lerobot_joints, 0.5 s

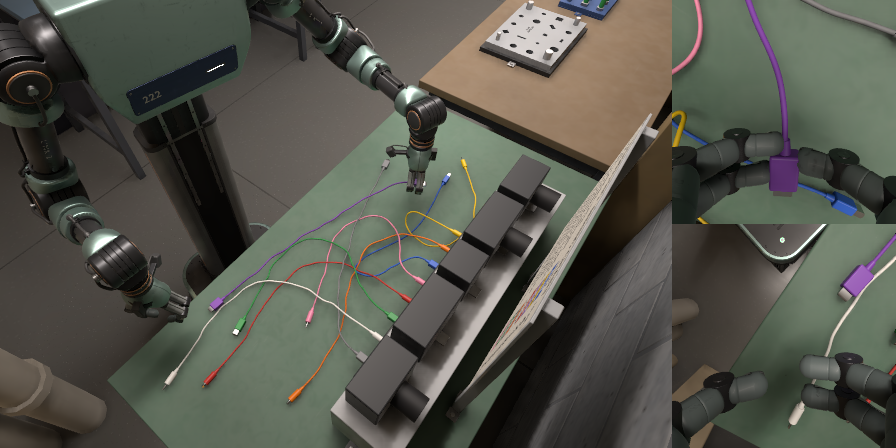R joints -13 15 125 15 -110 -41, 331 -280 88, 0 0 -100, 64 76 0, 21, tips 0 -20 130, 12 18 130, -12 19 131. L joints -6 39 101 40 -90 -41, 401 415 56, 4 -2 -100, -66 75 -4, 11, tips 0 16 129, 12 -8 130, -12 -15 130. Torso joints 798. Base. Camera 858 -216 954, -45 35 -82, 64 77 -2
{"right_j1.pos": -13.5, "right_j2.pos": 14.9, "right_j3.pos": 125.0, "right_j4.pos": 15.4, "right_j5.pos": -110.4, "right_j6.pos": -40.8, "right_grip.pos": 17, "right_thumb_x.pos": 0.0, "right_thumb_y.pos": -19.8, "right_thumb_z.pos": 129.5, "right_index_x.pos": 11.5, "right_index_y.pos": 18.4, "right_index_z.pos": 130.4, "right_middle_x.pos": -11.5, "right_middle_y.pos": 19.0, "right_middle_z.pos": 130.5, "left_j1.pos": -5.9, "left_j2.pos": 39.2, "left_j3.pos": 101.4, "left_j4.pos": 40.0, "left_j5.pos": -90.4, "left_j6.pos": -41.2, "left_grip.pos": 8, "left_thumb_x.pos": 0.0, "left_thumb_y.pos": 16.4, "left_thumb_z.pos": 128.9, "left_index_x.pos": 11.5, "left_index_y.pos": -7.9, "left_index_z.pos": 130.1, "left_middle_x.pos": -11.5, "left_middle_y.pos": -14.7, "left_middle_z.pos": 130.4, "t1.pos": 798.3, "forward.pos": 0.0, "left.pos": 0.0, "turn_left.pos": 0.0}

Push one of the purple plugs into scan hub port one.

{"right_j1.pos": -13.6, "right_j2.pos": 15.0, "right_j3.pos": 125.1, "right_j4.pos": 15.5, "right_j5.pos": -110.4, "right_j6.pos": -40.7, "right_grip.pos": 17, "right_thumb_x.pos": 0.0, "right_thumb_y.pos": -20.1, "right_thumb_z.pos": 129.9, "right_index_x.pos": 11.5, "right_index_y.pos": 18.6, "right_index_z.pos": 130.2, "right_middle_x.pos": -11.5, "right_middle_y.pos": 18.9, "right_middle_z.pos": 130.6, "left_j1.pos": 19.3, "left_j2.pos": 28.1, "left_j3.pos": 71.8, "left_j4.pos": 28.7, "left_j5.pos": -91.6, "left_j6.pos": -84.8, "left_grip.pos": 0, "left_thumb_x.pos": 0.0, "left_thumb_y.pos": -0.6, "left_thumb_z.pos": 118.5, "left_index_x.pos": 11.5, "left_index_y.pos": 6.1, "left_index_z.pos": 121.6, "left_middle_x.pos": -11.5, "left_middle_y.pos": 0.1, "left_middle_z.pos": 122.9, "t1.pos": 798.4, "forward.pos": 0.0, "left.pos": 0.2, "turn_left.pos": 0.0}
